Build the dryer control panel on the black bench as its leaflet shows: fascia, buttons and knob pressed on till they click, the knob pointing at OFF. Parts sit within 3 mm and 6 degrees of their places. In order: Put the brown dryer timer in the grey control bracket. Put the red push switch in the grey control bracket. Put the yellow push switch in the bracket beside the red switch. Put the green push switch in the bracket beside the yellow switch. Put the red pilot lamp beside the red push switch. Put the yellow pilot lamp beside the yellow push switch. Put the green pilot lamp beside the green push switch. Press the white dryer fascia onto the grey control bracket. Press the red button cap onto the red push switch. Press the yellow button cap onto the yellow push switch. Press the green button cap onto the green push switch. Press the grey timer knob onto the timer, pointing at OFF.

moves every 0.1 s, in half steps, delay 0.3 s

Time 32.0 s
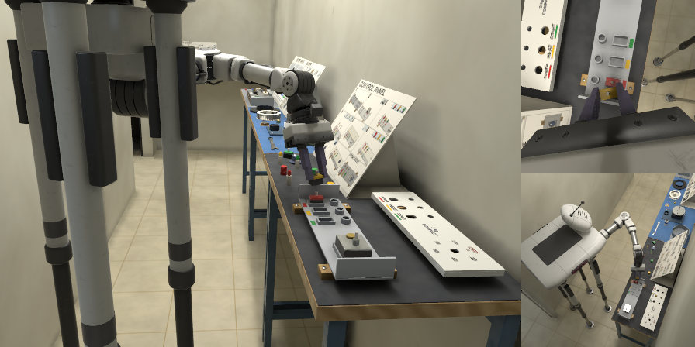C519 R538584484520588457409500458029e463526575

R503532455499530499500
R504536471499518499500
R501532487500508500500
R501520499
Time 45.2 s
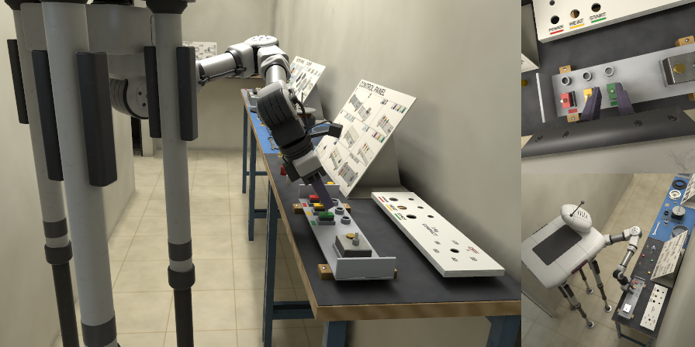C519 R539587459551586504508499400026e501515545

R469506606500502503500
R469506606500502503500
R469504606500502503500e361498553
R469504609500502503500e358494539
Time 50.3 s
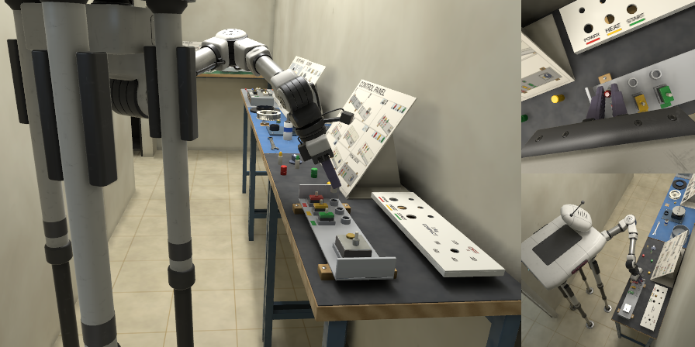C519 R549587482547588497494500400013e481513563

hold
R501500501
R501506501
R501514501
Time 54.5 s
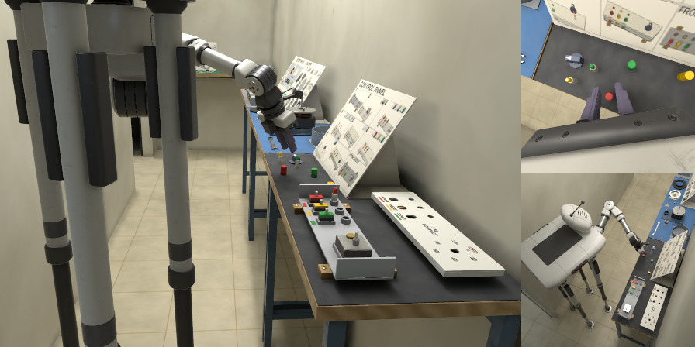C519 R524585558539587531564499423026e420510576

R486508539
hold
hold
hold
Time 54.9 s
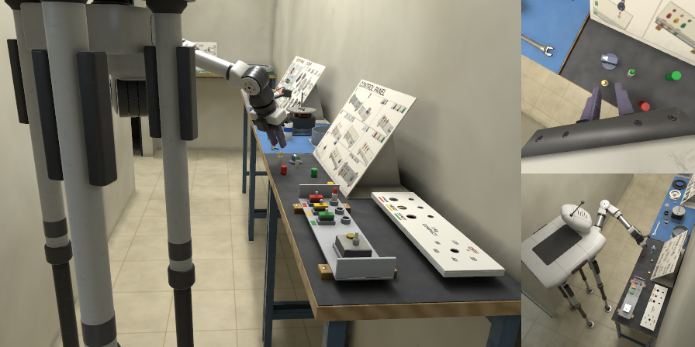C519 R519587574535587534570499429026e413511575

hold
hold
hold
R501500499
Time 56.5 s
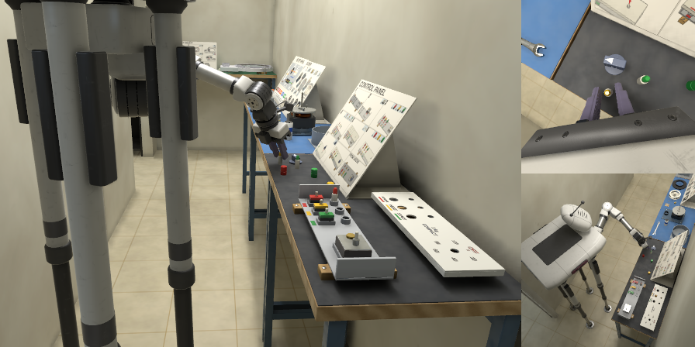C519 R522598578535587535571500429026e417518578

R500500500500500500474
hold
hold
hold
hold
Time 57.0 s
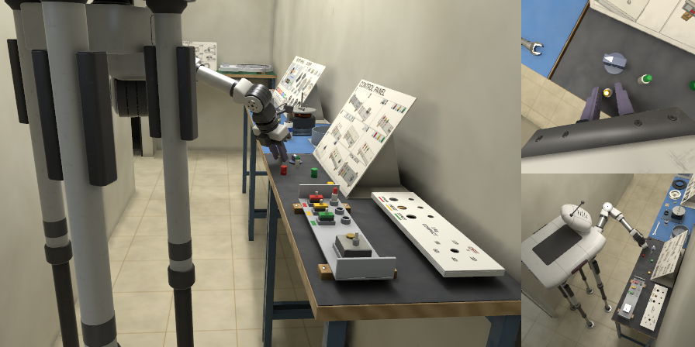C519 R522599577535587535571500429026e417520578

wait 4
R500476500
R501450499
R501426493500502500500e491452486
R503418484500504500500e491446483
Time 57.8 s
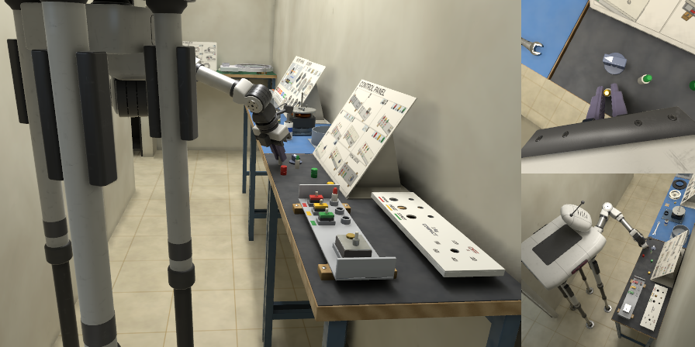C519 R522599577535587535571500429013e417520578

R513436453500512500500e505456488
R525462418500522500500
R533486395500528500500
R534496391500528500500
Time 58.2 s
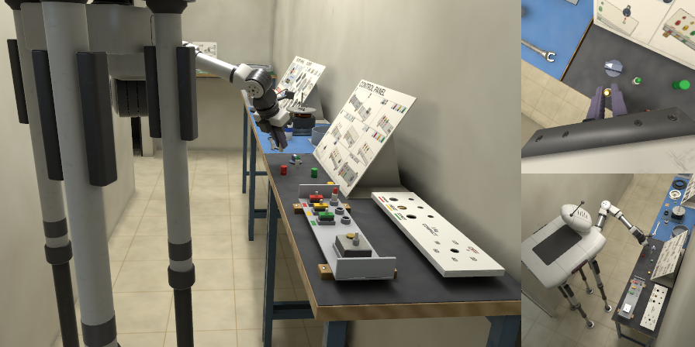C519 R522586576536587535570499428013e415511575

R534500391500528500500
R534500391499528501500
R532500389499530501500
R534500388500530500500e576494499
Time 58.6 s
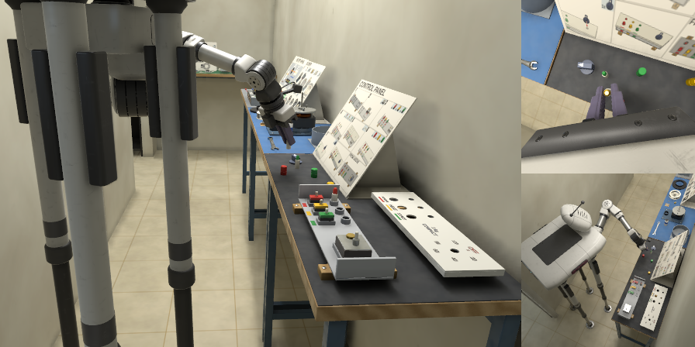C519 R527581557541587528557500418013e422508575

R534500388500528500500
R535498389500528500500
R534498391499528499500
R532500389499530499500
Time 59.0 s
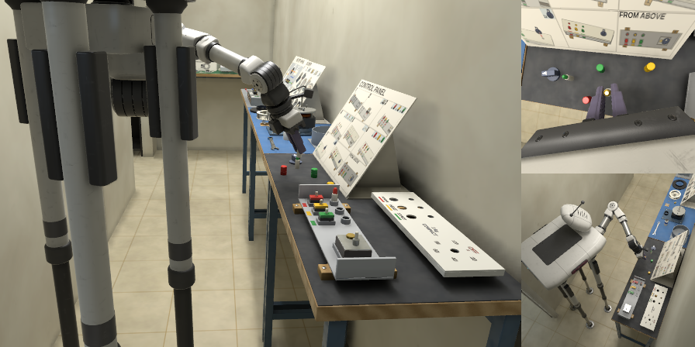C519 R533581534546587519539500408013e436507576

R532500389500530500500
R532498389500528500500
R532498389500528500500e593496463
R532498389500528500500
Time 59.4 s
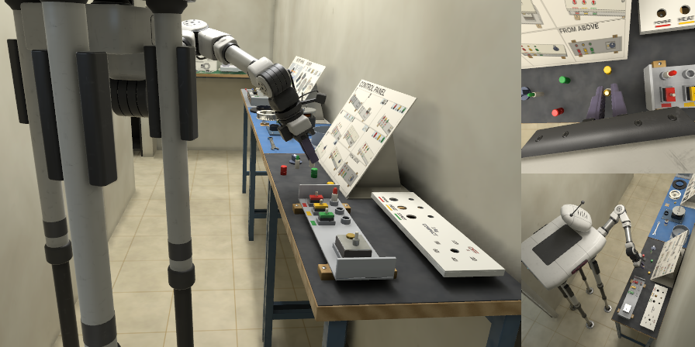C519 R539581511549587510519500402013e454507573

R532500389500528500500
R531506394497528500500
R523524418497522500500
R514540448500514500500
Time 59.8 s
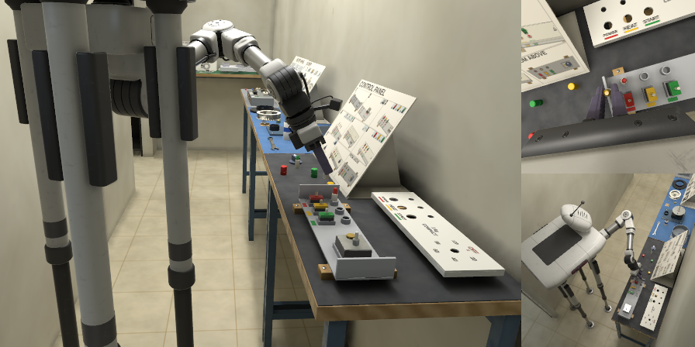C519 R545580487550587500499501400013e474507565

R509542475
R502532491
R500518500
hold
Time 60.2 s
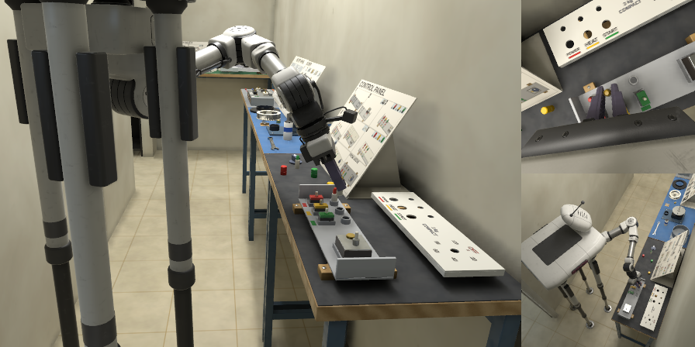C519 R550585470549587492484500401013e488511557

hold
hold
hold
hold
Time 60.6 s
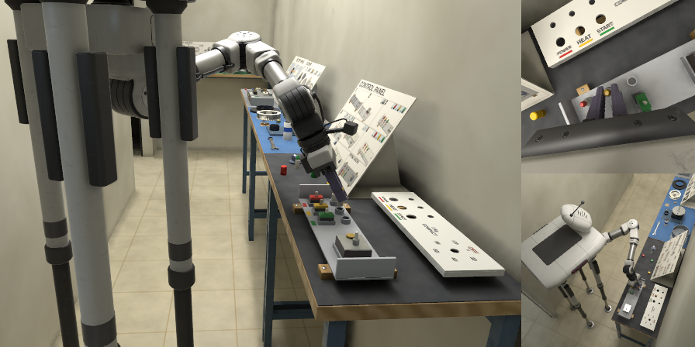C519 R550589469549587492483500401013e490514556

R500500503
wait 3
R500506500499500499500
R500512500
R500514500
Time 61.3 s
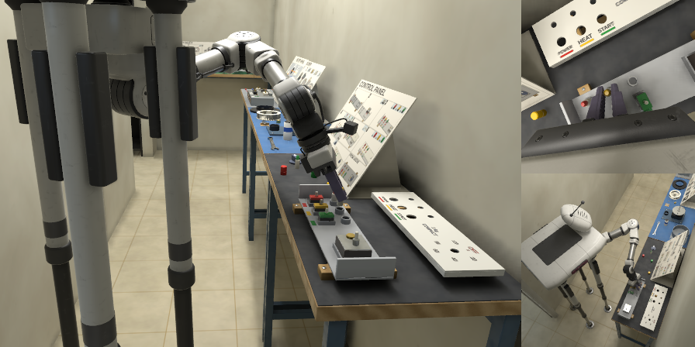C519 R550589469549587492483500401013e490514556

R500512500
R500512500
R500514500
R500514500
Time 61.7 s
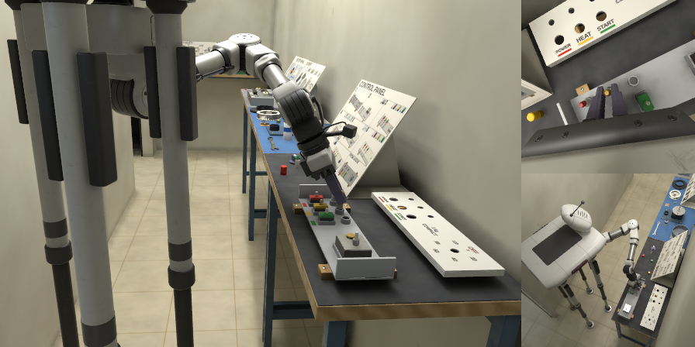C519 R550591469549587491483500401013e490515557

R500512500
hold
R500504500
hold
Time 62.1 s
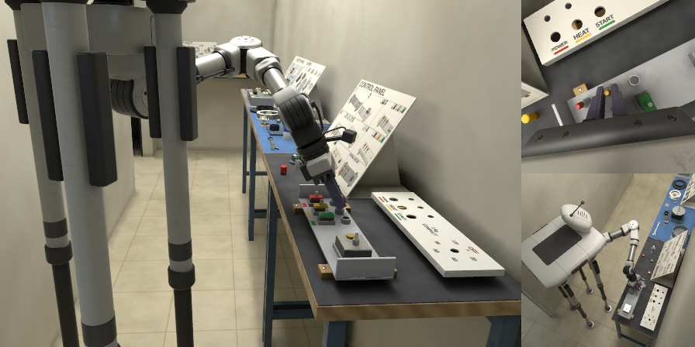C519 R550594469549587491483500401013e491517557

hold
R500502500
R500500500500500500510
hold
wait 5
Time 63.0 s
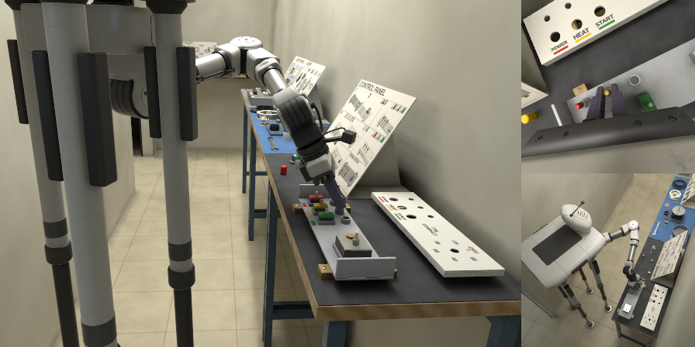C519 R550594469550586491483500401017e491518556

hold
R499478499
R497454503500500500503e485464502
R493440529500494500500
R486444557500484500500
R481466587500476500500
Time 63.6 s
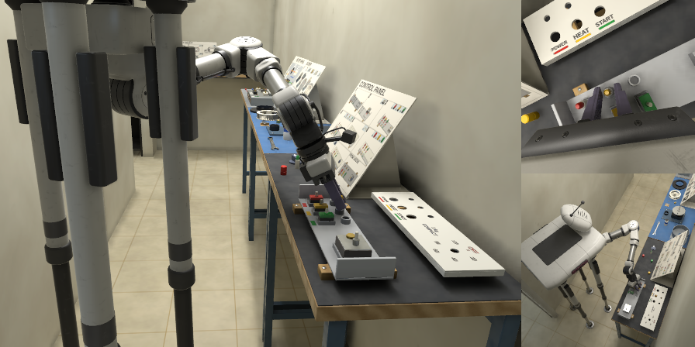C519 R550593469549586491483500401023e491517556

R479488605500472500500
R478502612500470500500
R476504613500468500500
R473504613500468500500e415492531
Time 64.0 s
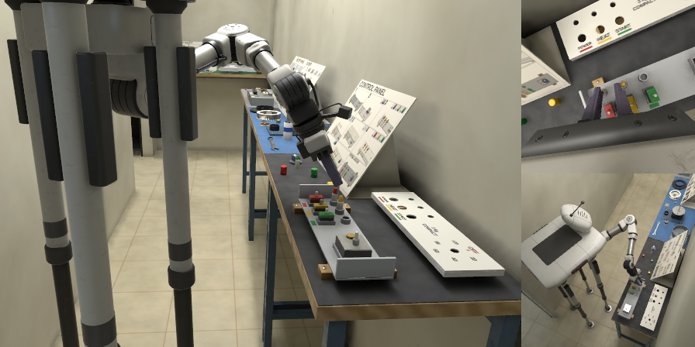C519 R548582480550586496493500400023e480509562

R473504613501468501500
R473504613501468501500
R473504613500468500500
R475504615500468500500
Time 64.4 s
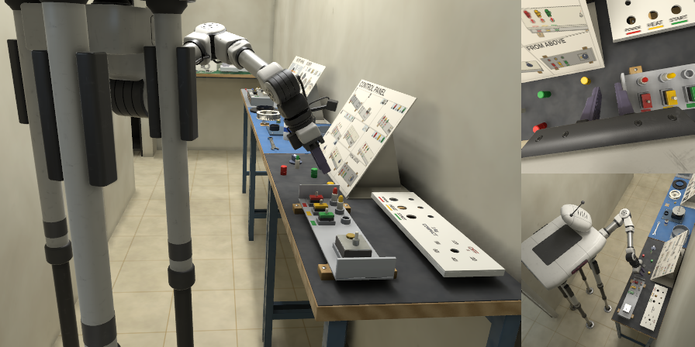C519 R544583503550586507515499401026e463509571

R473504613500468500500e428496508
R475504612500470500500
R475504612500470500500
R475506612500474500500
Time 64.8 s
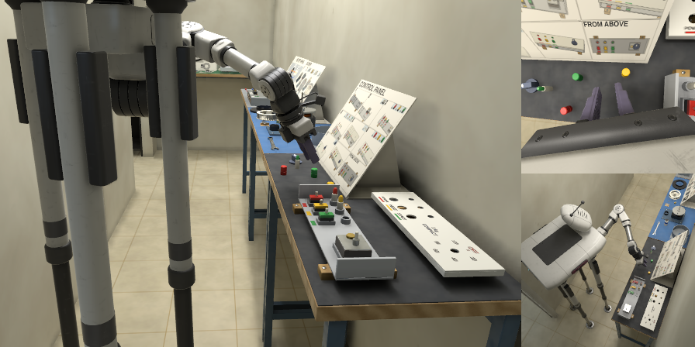C519 R539583527547586518537499407026e446509575

R475510609501478501500
R478512593501486501500
R482512570
R492508539500498500500e480500498
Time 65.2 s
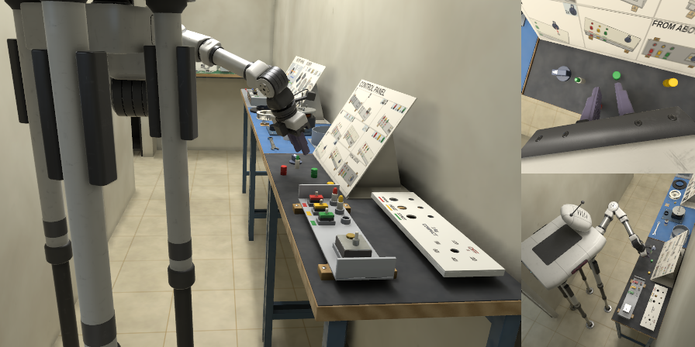C519 R535584550542587527555499417026e433509577

hold
R500500500
hold
hold
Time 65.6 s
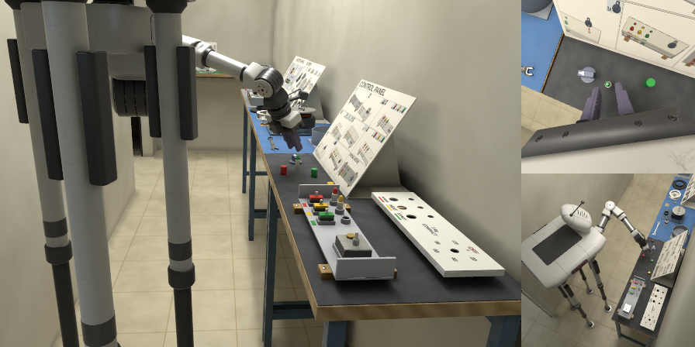C519 R531587565540587530560499420026e425511577

hold
R501500499
hold
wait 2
R509512508
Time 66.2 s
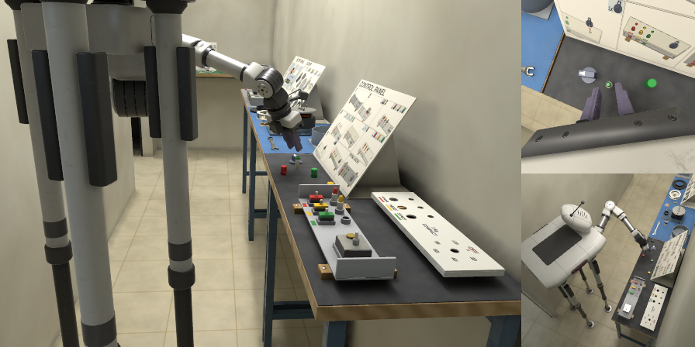C519 R532587565540587530560500420026e425510577

R518528516500500497500
R518546516
R510554509
R504546504
R501530501
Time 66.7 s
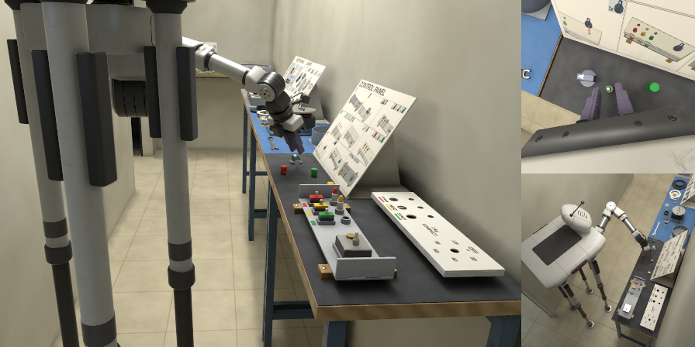C519 R534591567541586530560499420026e427512577

R500514500
hold
hold
R500500500500500500474
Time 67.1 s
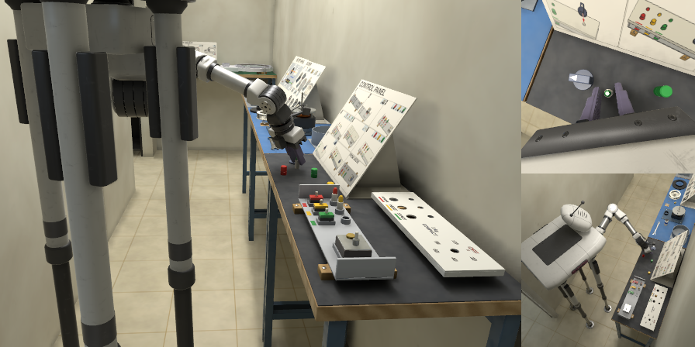C519 R535599568541586530560499420026e429519579

hold
hold
hold
hold
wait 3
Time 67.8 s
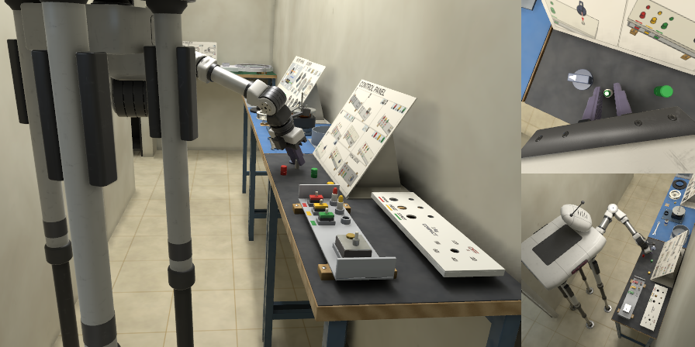C519 R535599568541586530560499420014e429519579

R500478500
R499452499
R500426494e491448486
R502416483500504500500
R510434450501512501500
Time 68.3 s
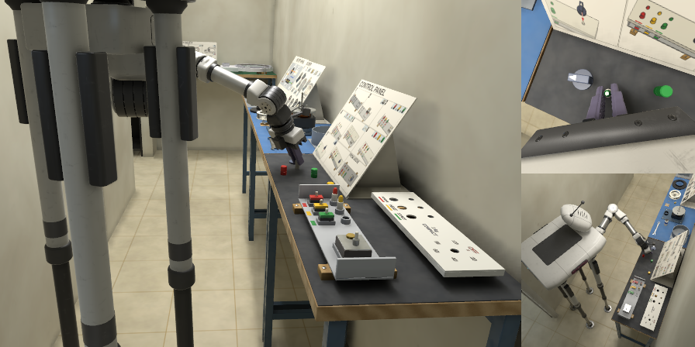C519 R535598568541586530560499420012e429518579

R515462417501520501500e521496500
R521486393500526500500e534524510
R522496388500528500500e546524509
R521500387500528500500
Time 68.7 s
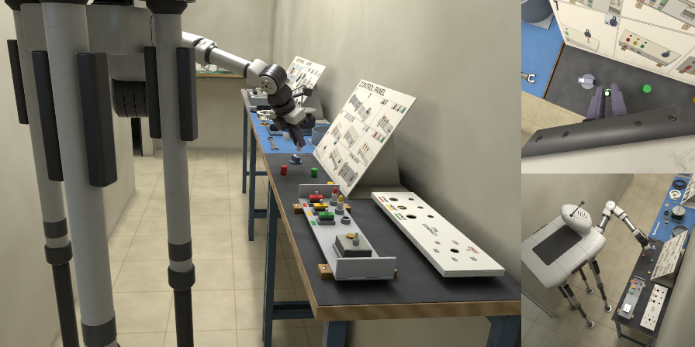C519 R535583564542586529558499418012e428509576

R522500386499528501500
R522500386499528501500
R522500386500528500500
R521500387500528500500
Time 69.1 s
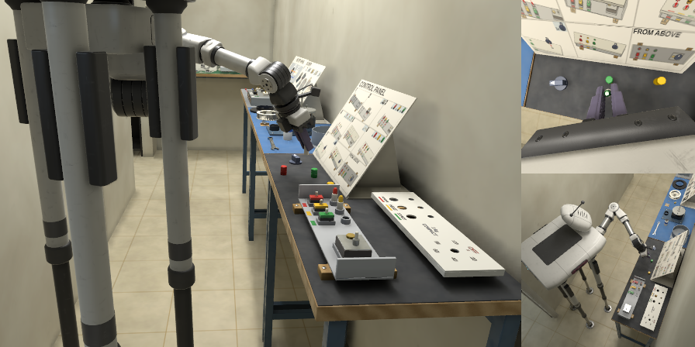C519 R539581541546586521541500409012e437512577

R519498386500528500500
R519498386500528500500
R521500384499528499500
R522500386499526499500e587498466
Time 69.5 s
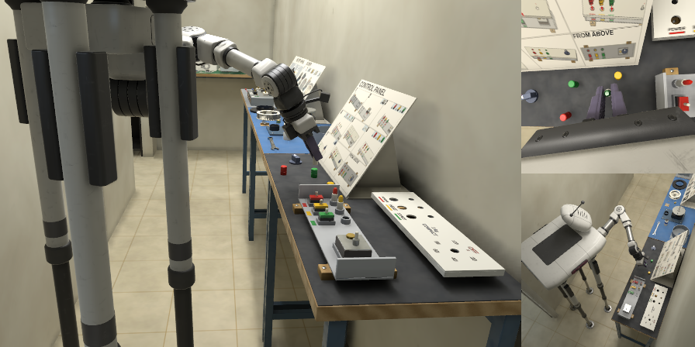C519 R543581517549586511523500403012e452512575

R521500387500526500500
R521498387500528500500
R519498386500528500500
R519500386500528500500
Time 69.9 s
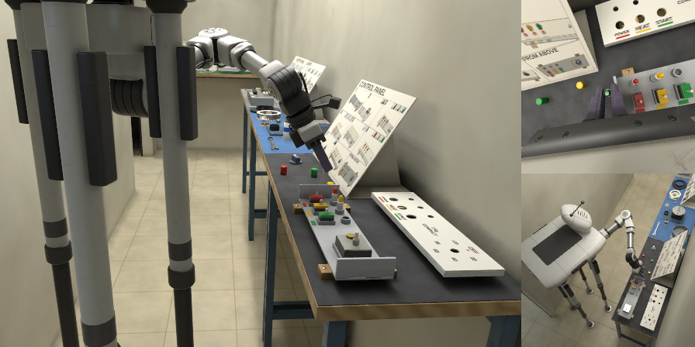C519 R546581493551586501503500400012e470512569

R517504391500526500500
R515522417499520499500
R510540447499514499500
R504544474
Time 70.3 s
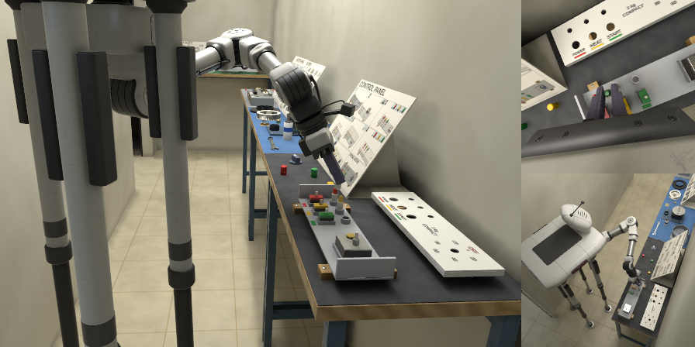C519 R549580470550586492484501401012e488512558

R502534491
R500518500
hold
hold
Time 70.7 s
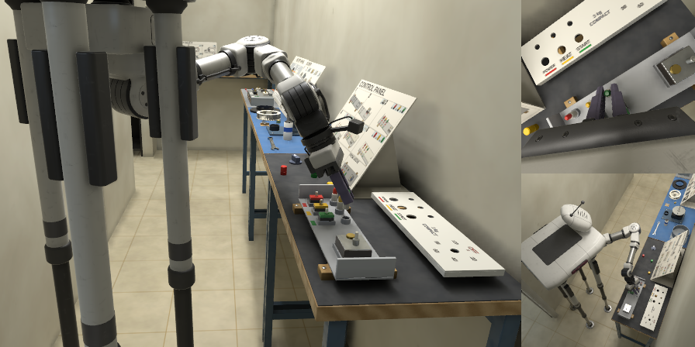C519 R551587457549586487473500404012e497517550

hold
hold
hold
R501498501
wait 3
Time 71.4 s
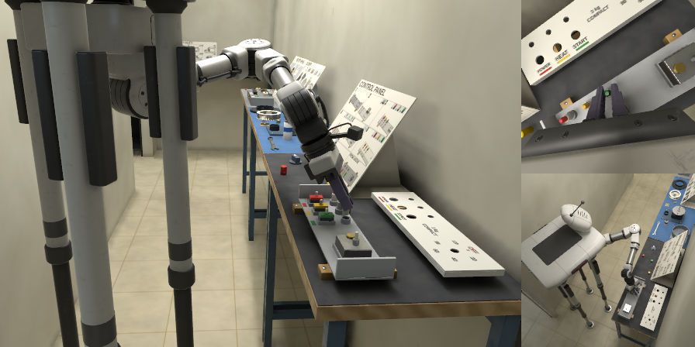C519 R551589457549586487473500404012e498518550

R501506499
R501512499499500501500
R501514499
R503514500
R501514499
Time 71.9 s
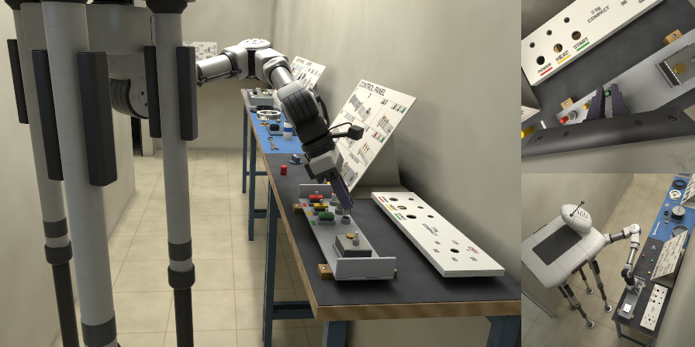C519 R551589457549586487473500404012e498519550

R501516501
R501514501
R501512501
hold
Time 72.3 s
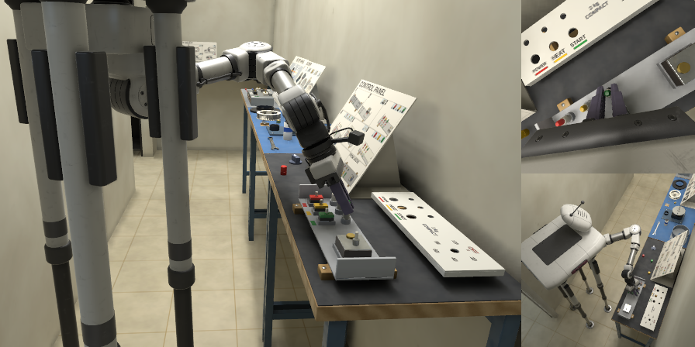C519 R551592457548586486473500404012e498520550

hold
hold
R501502501500500500510
R501500501
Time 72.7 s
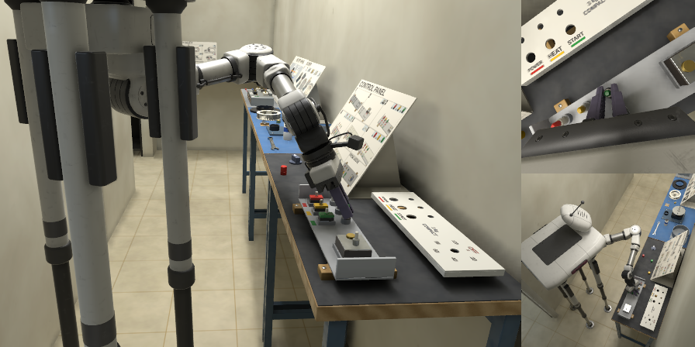C519 R551594457548586486473499404012e499522550

hold
hold
hold
R499500499
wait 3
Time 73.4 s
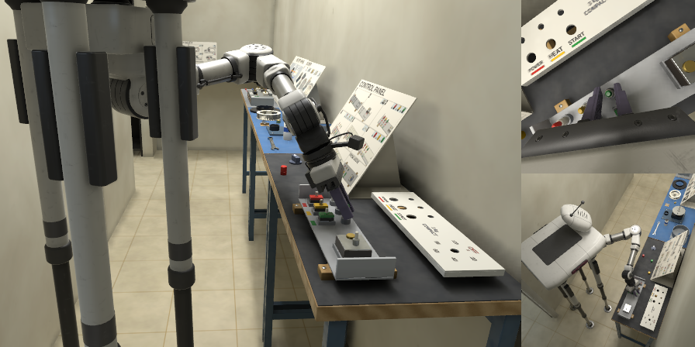C519 R552594457549586486473499404022e498522550

R500478500e496478499
R501454499500502500540
R514440496500512500540
R528444496500524503540
R539464495497532503540
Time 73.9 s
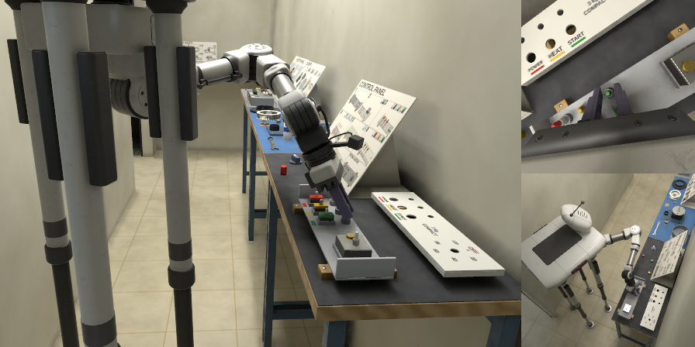C519 R552591457549586486473499404022e498518550

R544484493497536503540
R546496493497538503540
R545498492497540503540
R545500492499540501540
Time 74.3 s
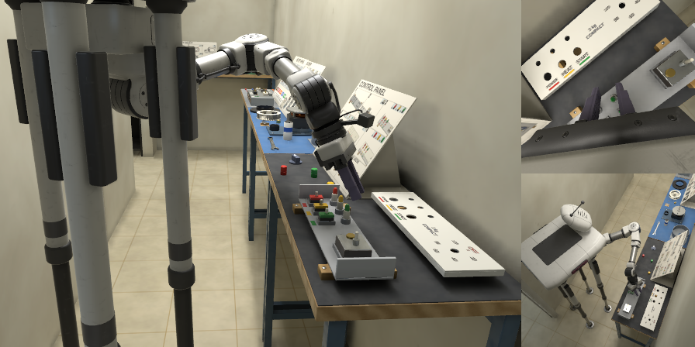C519 R556582456545587479460499408035e496515551

R544502493499538501532
R544502493497538503500
R544500493497538503500
R545500495500538503500
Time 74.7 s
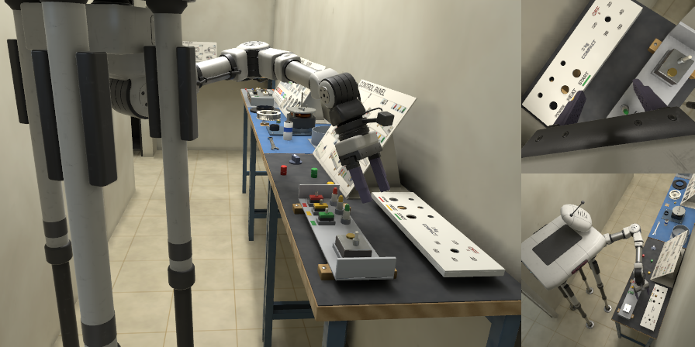C519 R566582454536587467436497423093e497521551

R545500495500538503500
R544500496500538503500
R544500496499538501500
R544500496499540501500
